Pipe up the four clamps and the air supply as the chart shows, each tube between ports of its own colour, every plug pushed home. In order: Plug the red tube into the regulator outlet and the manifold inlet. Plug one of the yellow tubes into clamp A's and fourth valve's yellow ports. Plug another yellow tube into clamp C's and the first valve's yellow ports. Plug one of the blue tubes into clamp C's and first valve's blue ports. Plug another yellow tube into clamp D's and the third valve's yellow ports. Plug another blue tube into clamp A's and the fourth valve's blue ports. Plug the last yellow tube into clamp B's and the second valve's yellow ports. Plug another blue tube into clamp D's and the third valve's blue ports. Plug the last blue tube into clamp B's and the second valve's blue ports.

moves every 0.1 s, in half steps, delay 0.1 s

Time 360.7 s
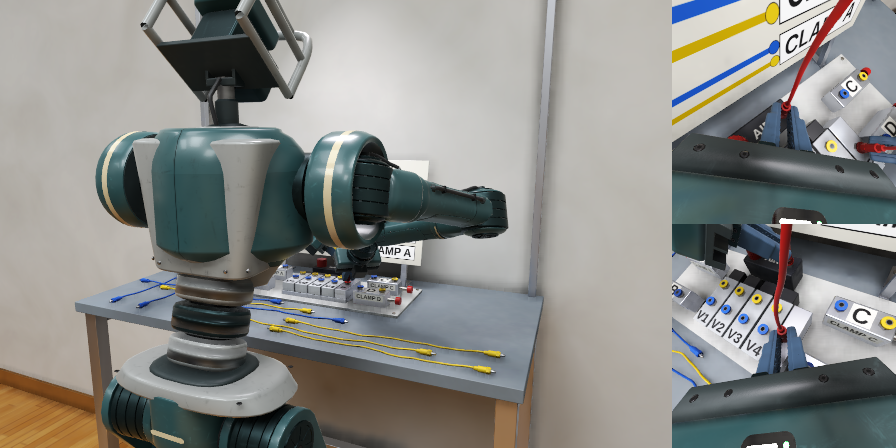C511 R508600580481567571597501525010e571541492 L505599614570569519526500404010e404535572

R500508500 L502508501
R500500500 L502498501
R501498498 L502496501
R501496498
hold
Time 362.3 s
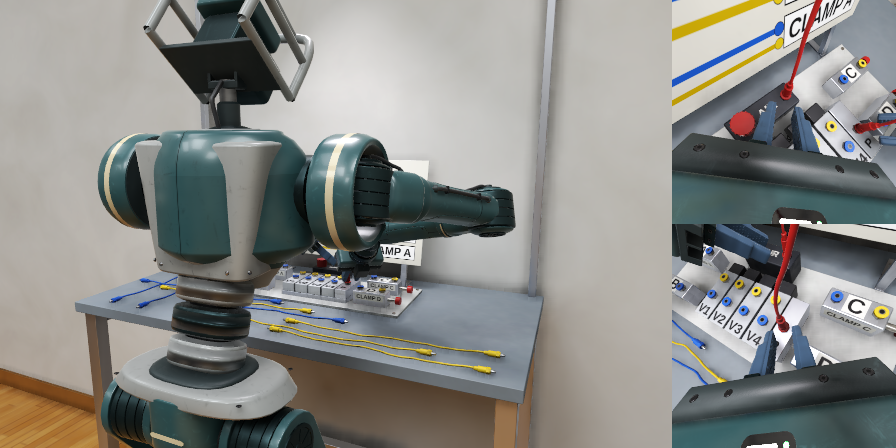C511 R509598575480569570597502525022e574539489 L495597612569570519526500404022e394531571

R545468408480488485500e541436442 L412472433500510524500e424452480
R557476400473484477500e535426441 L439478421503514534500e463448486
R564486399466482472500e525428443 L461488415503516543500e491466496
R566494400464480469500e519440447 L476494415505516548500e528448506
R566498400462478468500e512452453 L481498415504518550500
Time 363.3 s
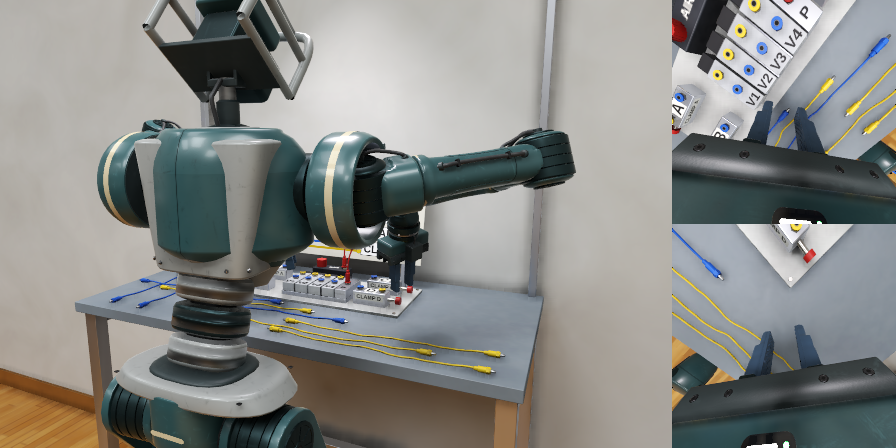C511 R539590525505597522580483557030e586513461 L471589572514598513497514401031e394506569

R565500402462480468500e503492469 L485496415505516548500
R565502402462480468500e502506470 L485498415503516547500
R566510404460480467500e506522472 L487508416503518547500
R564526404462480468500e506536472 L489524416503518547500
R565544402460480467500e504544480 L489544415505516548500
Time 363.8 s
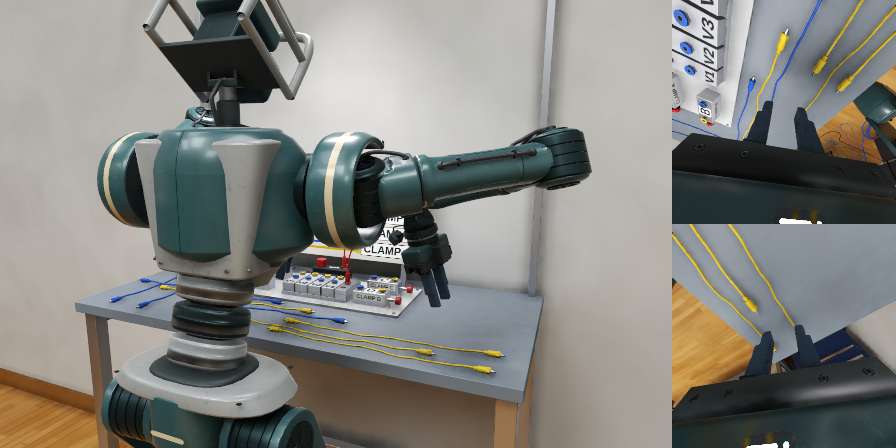C511 R556590499531595492563485577030e587514452 L467589549474595518475512404031e422500567

R563558406462480468500e504544486 L491558417506516546500
R552566420465482471500 L490564428503516543500
R539564441471484476500e499544517 L493562447503512534500e583578460
R524552465481488483500e499544517 L497552468501508522500e547578477
R510536482491494492500e498534510 L498536486500504511500e516558494
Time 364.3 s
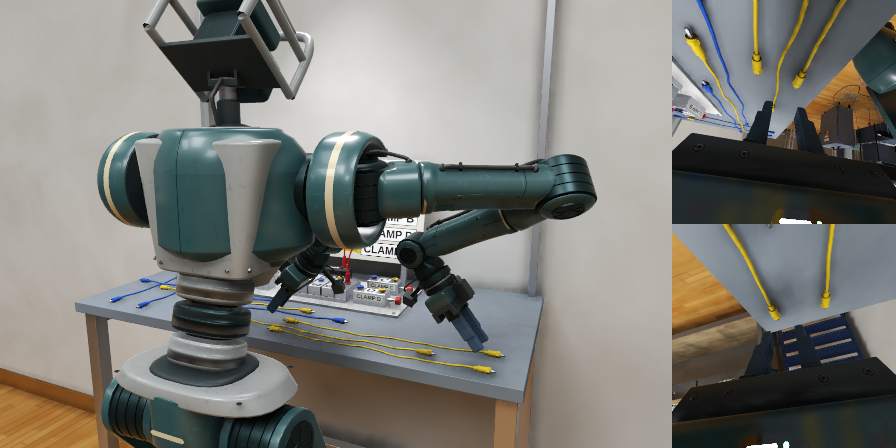C511 R570604477557577473546498589030e588525450 L464603530442577528459502409031e454515556

R502520496495498496500e500518509 L500520496500502504500e504532502
R500508500 L500510500
hold
hold
hold
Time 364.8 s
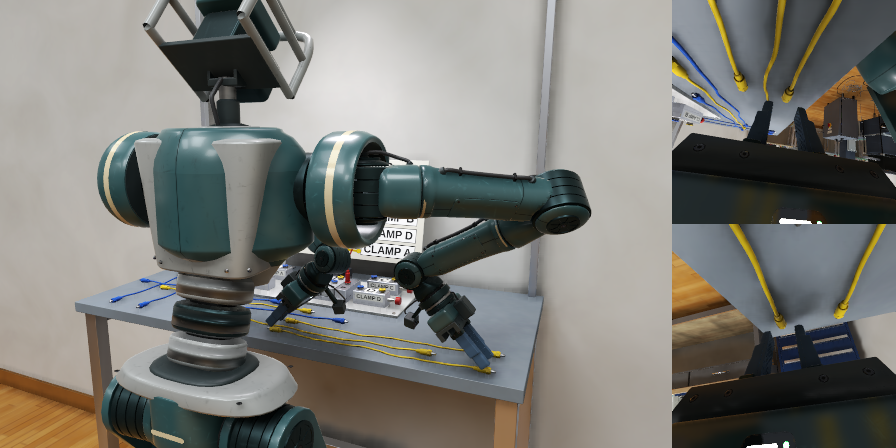C511 R571609475561573470543500590030e588530452 L464609528439573529457500410031e456524555

R498504499500500500493 L500504500500500500492
R497508501 L498510499
R497514501500502500500 L498518499
R497518501 L500522500
R498516499 L500520500
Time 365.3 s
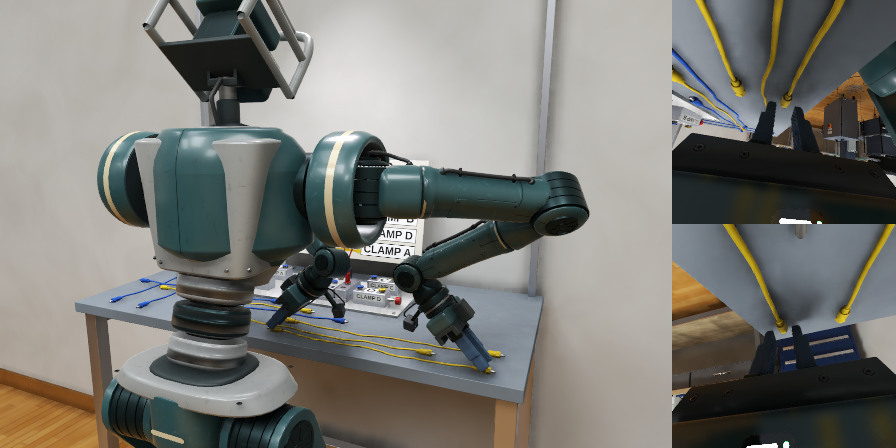C511 R571611475561573470544500590023e588530453 L464611528439573530457500410023e456525555

R500510500500500500477 L500514500500500500477e494520504
hold
R500502500 L500502500
hold
R500500500502500501500 L500500500
R503490503503500503500 L501490503498500495500
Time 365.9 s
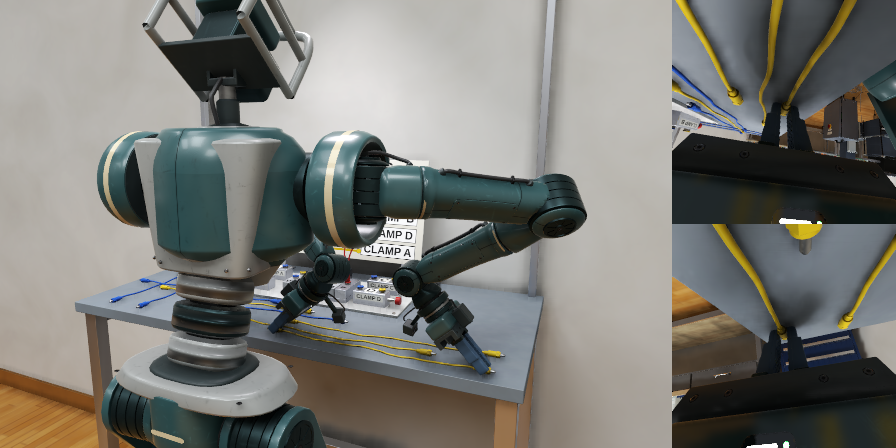C511 R571613475561573470544500590011e588532454 L464614528438573530457500410011e456529555

R505476509506500511500 L503474508494500489500
R510450522511502525500 L505450518488500477500
R513430534519504537500e495470387 L507430529481500463500
R504416556527516547500 L506416546476500450500
R487412575532528551500 L499412561474498445500e325422554
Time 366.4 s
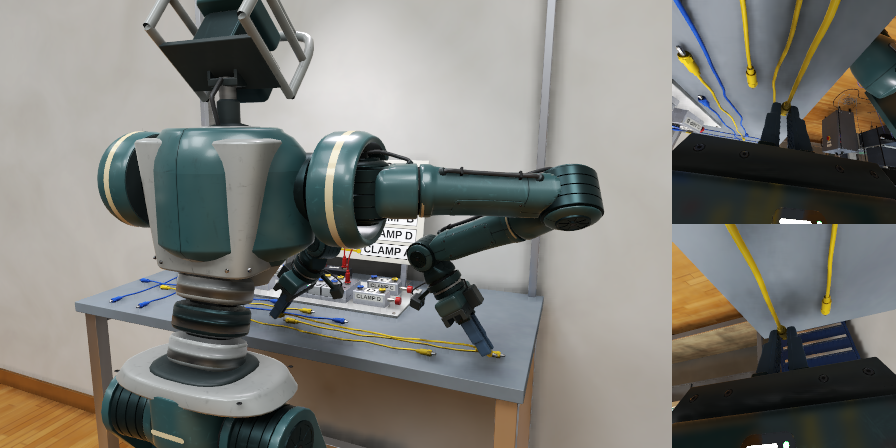C511 R573604480547585476546500589010e588526439 L465604531452584523457500410011e445519563

R460424592537540551500 L488428573475492443500e301442535
R438444595540548548500 L479446578475486443500e289476512
R424468602545554546500 L472468584476478441500e282516489
R415488609551558544500 L468488587476472439500e289544464
R410500609552560536500 L465500589482470442500e319554444
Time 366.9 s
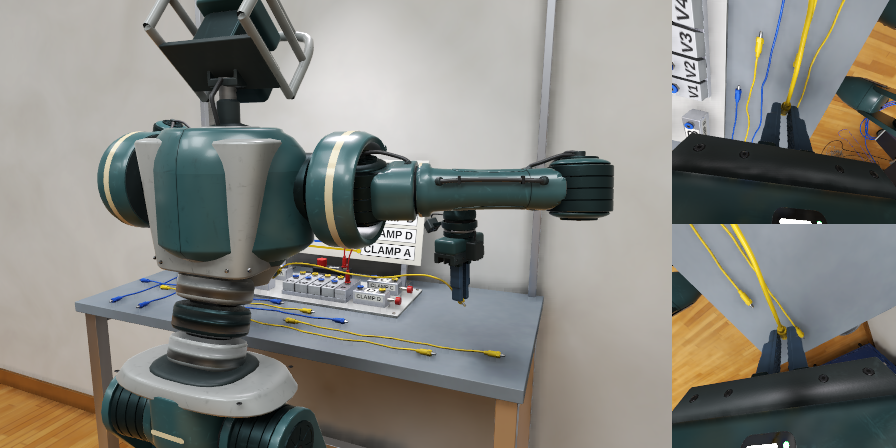C511 R561587503500600502576499566010e587522432 L462587550501600500466500406011e392508570

R410502609550562526500 L464504591488468447500
R410504605538560517500 L465504594495468461500
R410504600528556510500 L465504594498468475500
R411504598522558505500 L466502597499468482500
R407504601518560504500e465534675 L465500600499468482500e481508483
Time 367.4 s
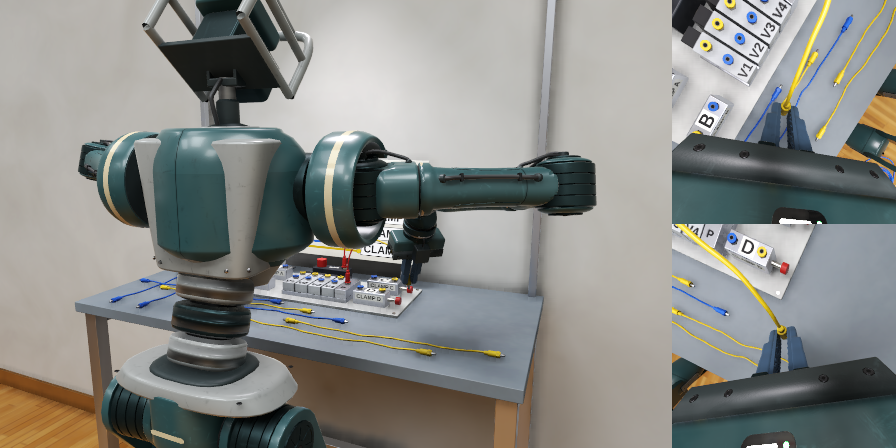C511 R539587531494590542599499516010e588523451 L453587574543590497493500400010e359520556

R407504603517562501500e439542683 L465502600501468483500e480508485
R409504602518562499500e411536677 L465502598504468482500e485510485
R411502603518560495500e388530665 L465502598504468482500
R411500603517560492500e364526650 L467500601505468485500
R415502605517556492500e354528624 L472500603505470485500
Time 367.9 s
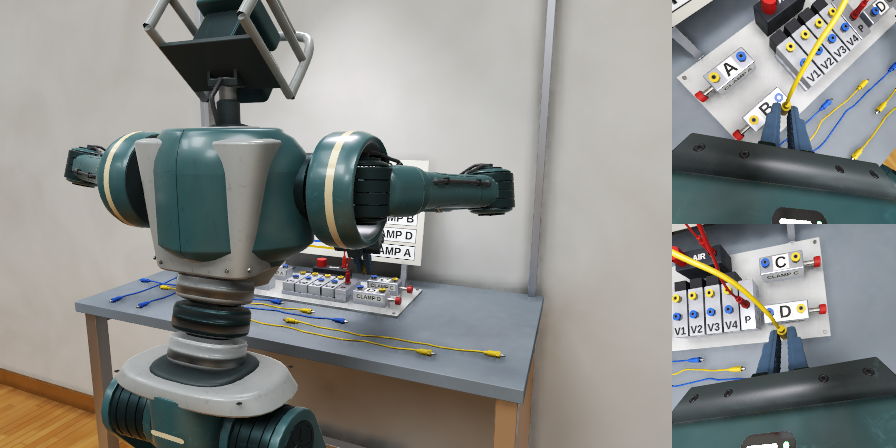C511 R516587558522583552592500462010e570531496 L443588601556582512523499403010e354522552

R423502606517550492500e350522598 L482500601507474484500
R447506597516534489500e379514562 L500502590507480484500
R472512584514520489500e406510540 L517508575506488485500
R500520565511508490500 L531516553507494488500
R517530545508502491500 L536524531507498490500
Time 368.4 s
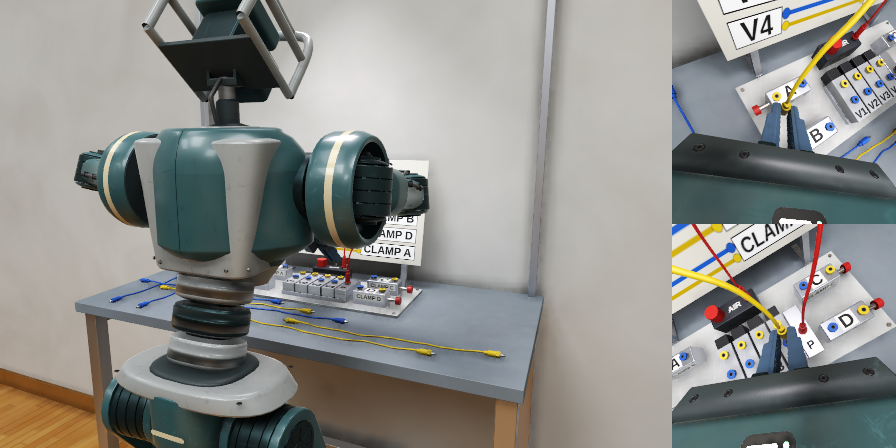C511 R500588584548573549571500430010e536536519 L440589625563573528542499409010e359525556

R521528527507498494500 L530522516503500493500
R513522515504498495500 L521516507502500496500
R508512508 L510508502
hold
hold
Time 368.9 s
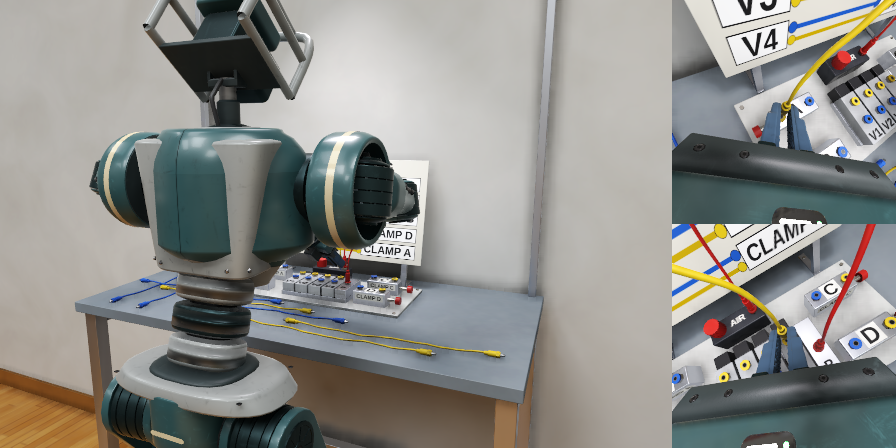C511 R503593592552568552571500429010e533539519 L447593630566568531543500410010e365530560

hold
hold
hold
R502512501499500502500 L501514498499500502500
R502524501497500503500 L501528498
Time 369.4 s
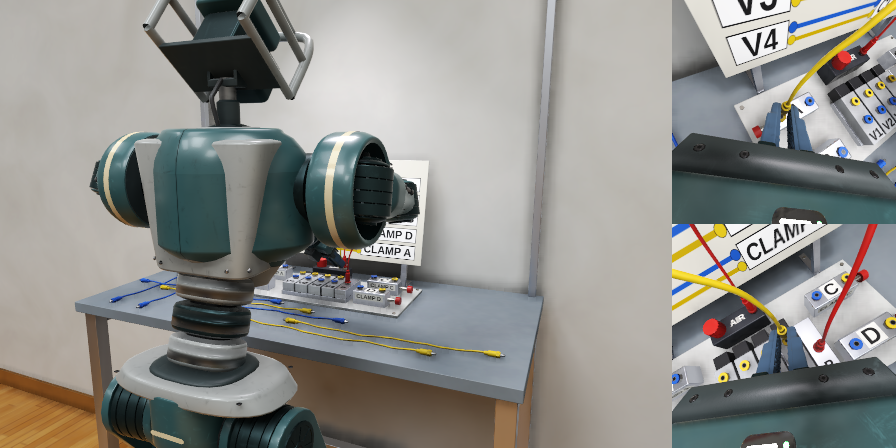C511 R503594592552568552571500429010e533539519 L447593630566568531543500410010e365530560

R502528501 L501530498499500502500
R499522502 L500522500
R498518499 L500520500
R500522500 L500522500
R500526500 L500526500
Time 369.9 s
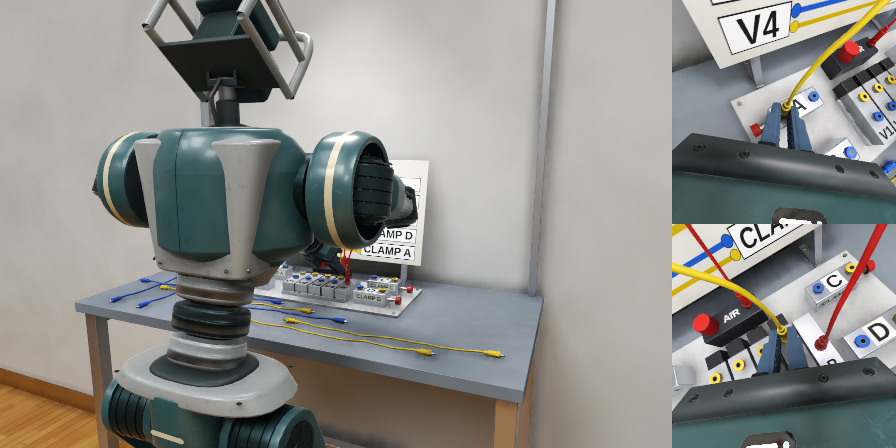C511 R503598592551569552571500429010e532542519 L447599630566569531543500410010e366533560

R500528500 L500528500
R502528501 L500528500
R500518500 L500524500
R502510501 L500508500
R502500501e504490502 L500500500
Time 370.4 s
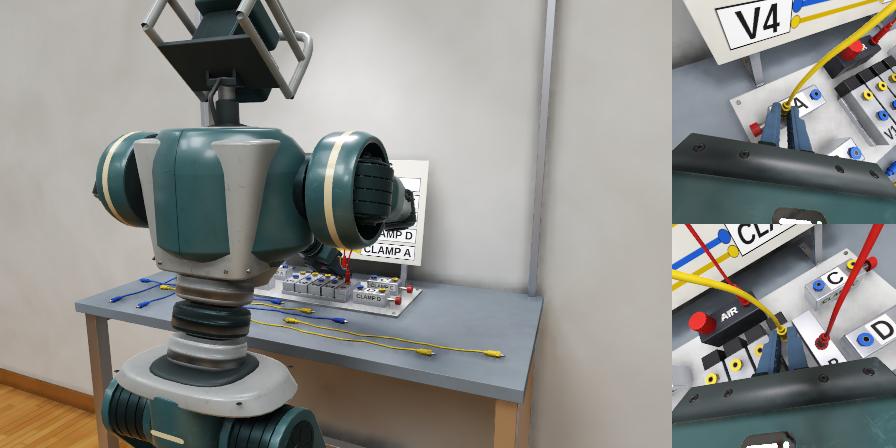C511 R503600592552568552571500429010e531543519 L447600630566568532543500410010e366534560

R502498501 L500498500
L500498500499500502500
hold
hold
hold
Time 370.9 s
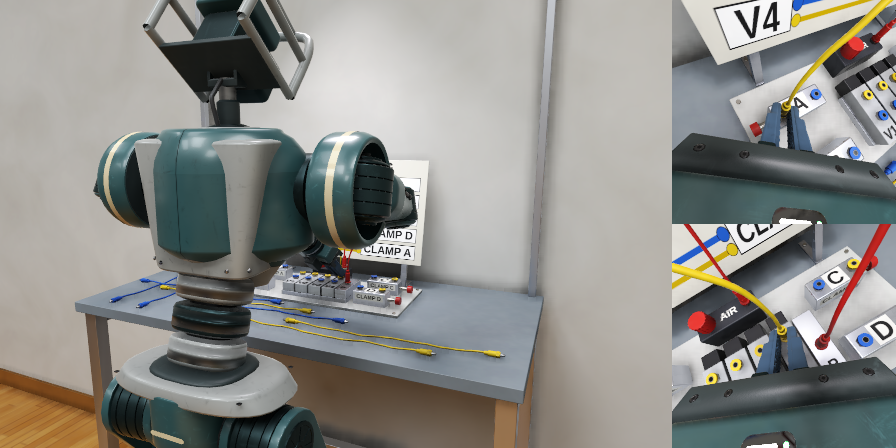C511 R503600592551569551571500429010e532542519 L447600630565570531543500410010e366533561

R501498498500500500510 L500498500500500500510
R501498498500500500509 L498498499500500500509
L498498499
hold
L498500499
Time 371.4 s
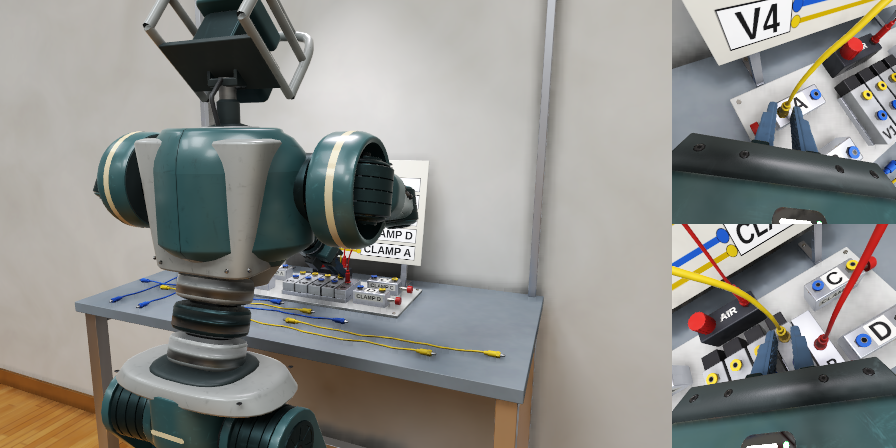C511 R503600592551570551571500429019e532542519 L447600630565570531543500410019e366533560

R493500495 L489500495
R486496487500500500503 L477496488500500500503
R473486473 L451488476
R465476461500498500509 L432476466502502501508e442478459
R470466445492494499500 L427466453501504507500
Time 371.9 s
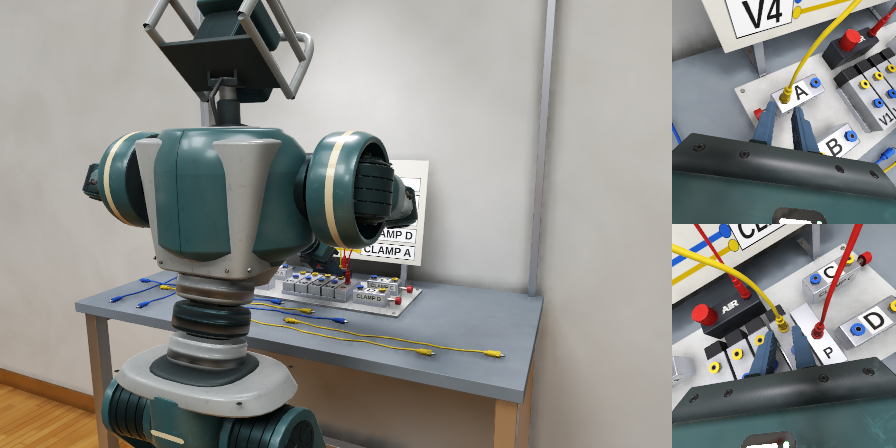C511 R500598588551570551571500430027e532542519 L440598627565570531543500410027e361532557

R483464434484488497500e525474498 L438462442500506515500
R506470426474478495500 L460470437498510525500
R526480422464470493500 L483480434499516532500
R542490420459466493500 L500490435499518537500
R548498421458464492500 L505496434500516539500
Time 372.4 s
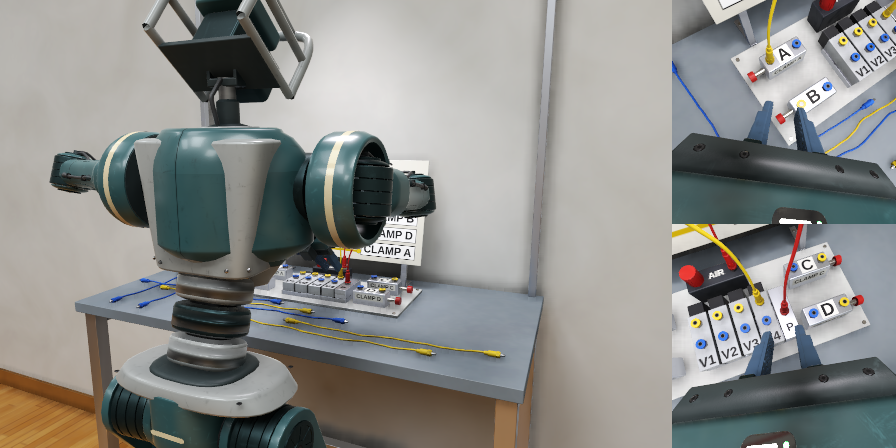C511 R500591569545578544582484446030e541536517 L428590611553581525533508406030e349525546

R548500421456464491500e565470467 L508498436499516541500
R548498421456464491500 L511498435499518541500
R550498421456464491500 L510498437500518539500
R550498421456464491500 L510498437500516539500e529478528
R549498423456464491500 L509498434500516539500e539478535
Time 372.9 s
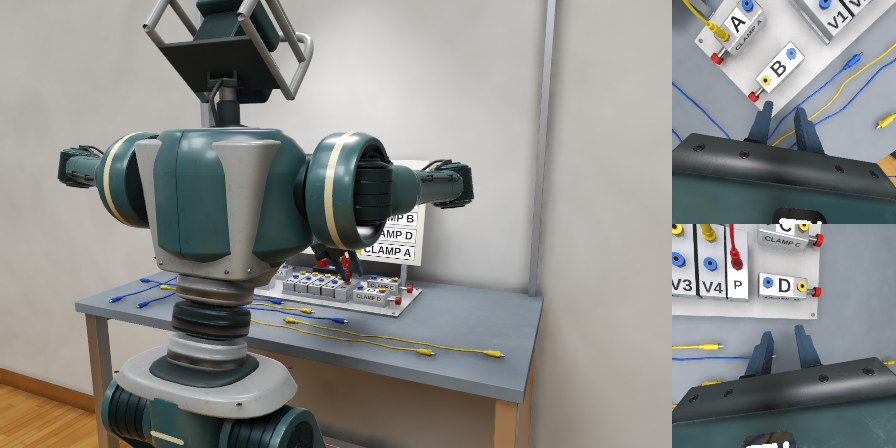C511 R512590548539589525592464486030e558529508 L431590594524595520514517402030e351522549

R549498423456462491500 L509496434499516541500
R549498423456464491500 L511498435498518540500
R549498423456464491500 L510498437498518539500
R548498425456464491500e527462468 L510498437500516539500
R548498425456464491500e520456474 L511496435500516539500
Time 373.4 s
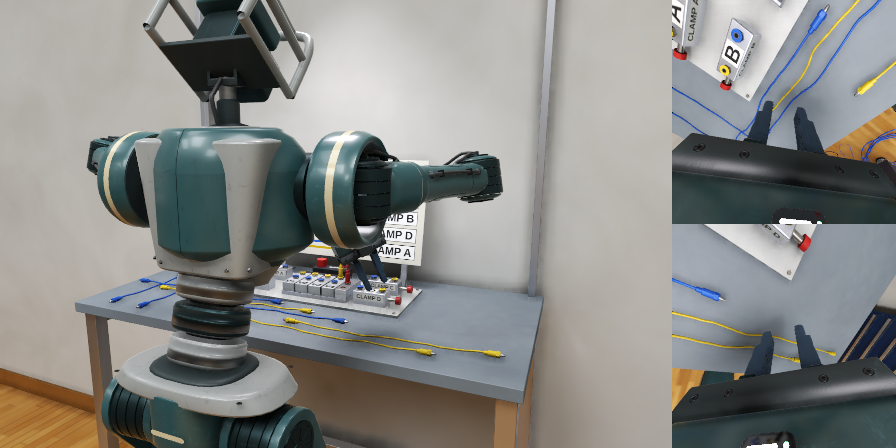C511 R525589528541591502586461533030e569525498 L433589576491598519492518402030e364517559

R547500427458466492500e521466472 L512498438500516539500
R548504425456464491500e518470475 L513504436500518539500
R547518427458464492500e507482484 L513518436498518539500
R547532429458464492500 L511534435498516539500
R546552431458464492500 L513552436499516541500
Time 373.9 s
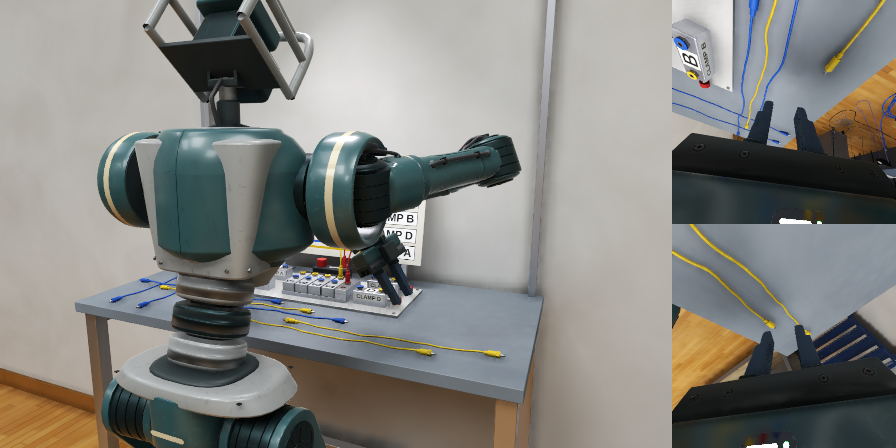C511 R538591508550585482566476571030e574516491 L437591559460589523471511405030e389515570

R542562435458466490500 L513562440501516538500e632550508
R531564448464472493500 L509566454500514530500
R521560463474478495500 L507560468498510523500
R510544482486486498500 L505544485498506514500
R503526493494494499500 L503528493499502506500
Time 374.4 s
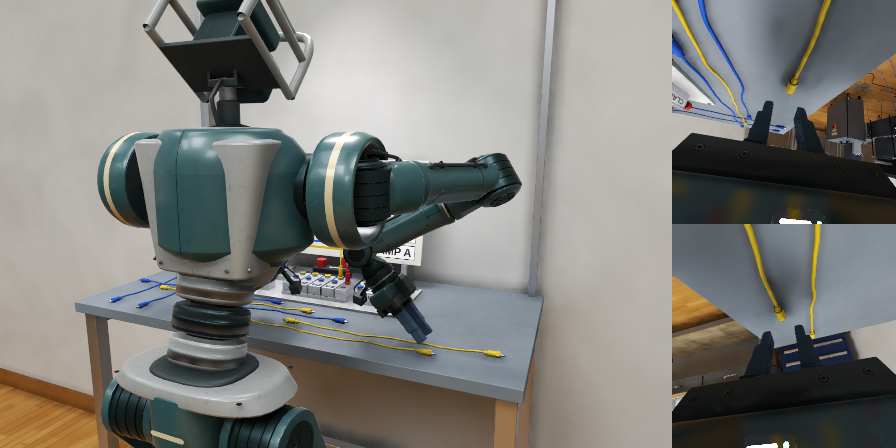C511 R546607494560574471544499590030e574525491 L439606547439574529458501409030e420527571

R500512500498498499500 L501512498
L500504500
hold
hold
R502502501500502500493 L498504499500502500493
R504508502 L498510499
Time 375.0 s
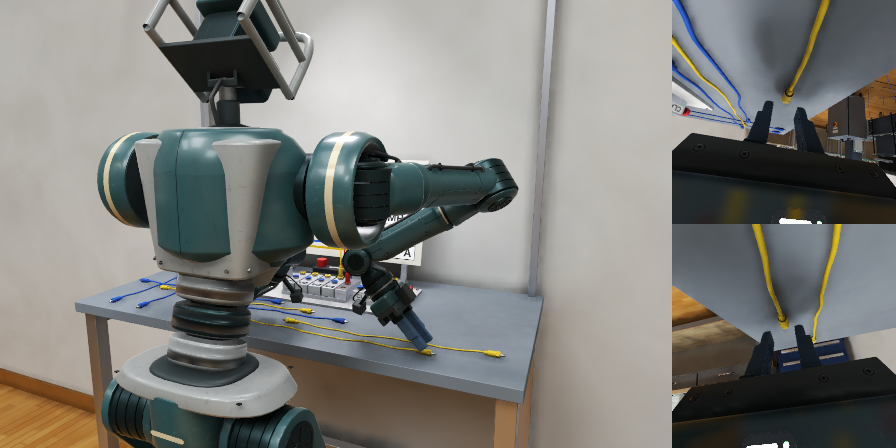C511 R546609494561574471542500591030e573528493 L440609547438573529458500409030e422531571

R504516502501502498500 L499518497
R504520502 L500522500
R503516503 L500518500
R500510500500500500477 L500512500500500500477
R500506500 L500506500
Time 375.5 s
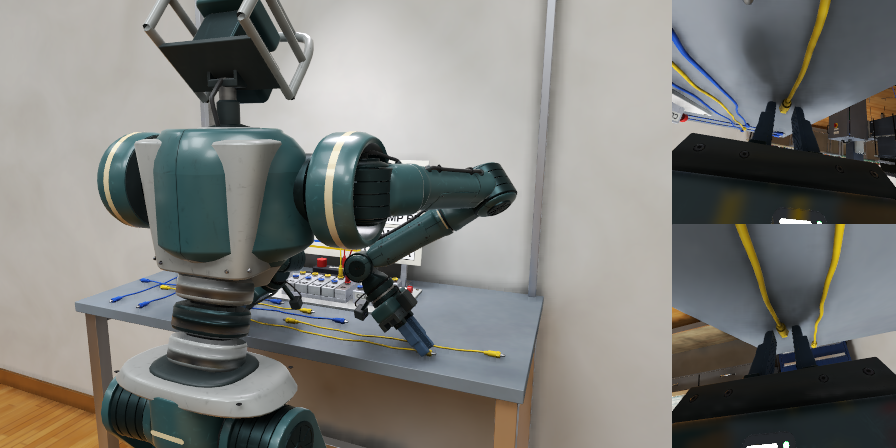C511 R547613495562573471544499590023e573530493 L439613546439573530457500410023e423533570

hold
hold
R500500500 L500500500
R501490503502500505500 L499490502497500497500
R503476503506500511500 L499476502496500489500
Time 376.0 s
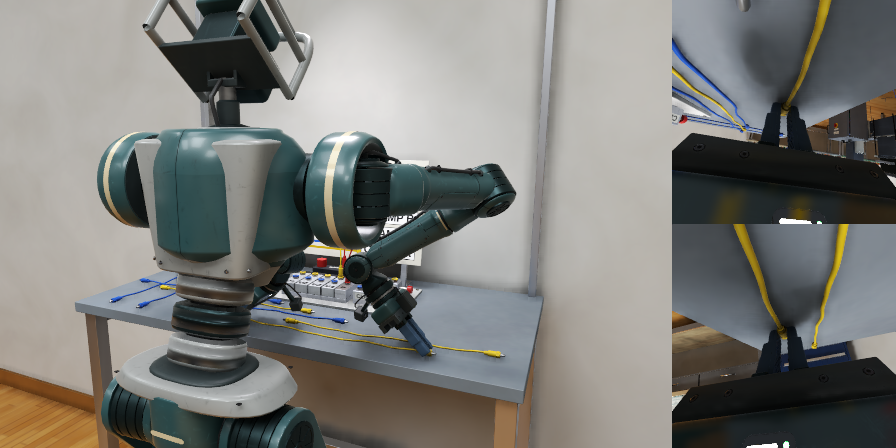C511 R547613494562573471544500590010e572530493 L439613546439573529457500410011e423534570

R504452506511500525500 L500450504489500475500
R506430511517500536500 L503428508481500463500
R505416528523502547500 L510416517477498453500
R502414545528502556500e545446354 L516414529474494445500e340434482
R497424562531508559500 L526424544473486438500e334460464
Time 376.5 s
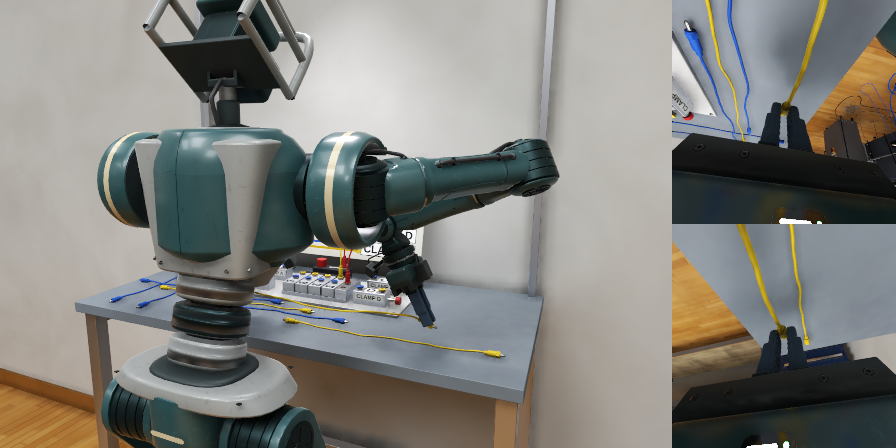C511 R548597499535592483545500590010e583518473 L441597549464592517458500409011e402521572

R491442575533516558500 L533444554475476437500e352490455
R489468585536526557500 L538470563480464437500e381516452
R491488590539532556500 L539488565484454436500e399528451
R492500588538534547500 L536500562491450441500e421530456
R491502590535536539500 L534504561497448446500e442528463
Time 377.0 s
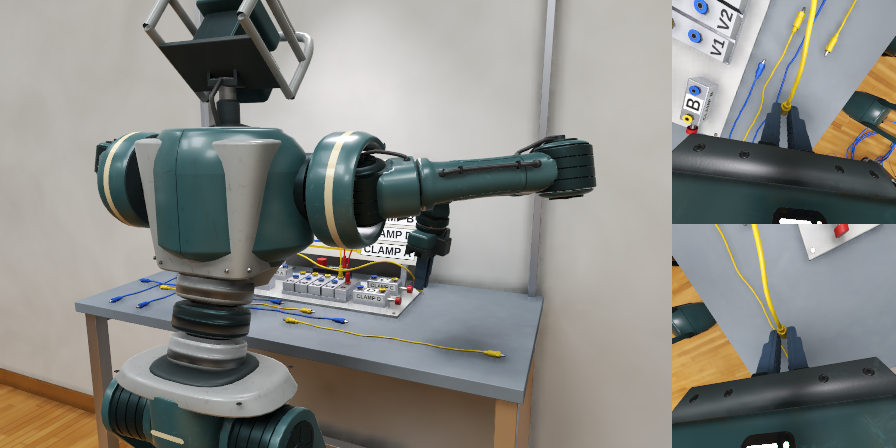C511 R546587520484598513562500578010e588516448 L450586564520598498487500401010e367519561

R493504591527536529500 L533506560501448459500e472518479
R496506594522536520500 L531506559502448470500
R499504596518536514500 L528504556505448478500
R500504594517536512500 L527502553506448481500
R498504595518536510500e492500562 L527502553508448482500
